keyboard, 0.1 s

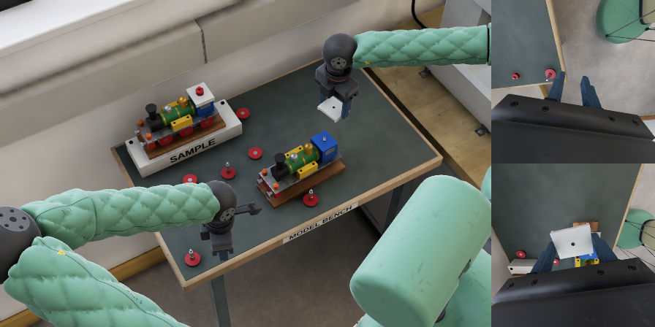R 184 1368 1173, 0 100 1, 68 1 -73, 67. L -109 1380 751, 0 100 0, 12 1 -99, 31. Base. Camera 1552, -3 81 59, 100 4 0

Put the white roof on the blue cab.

R> a7 f4 s15 e3 x11
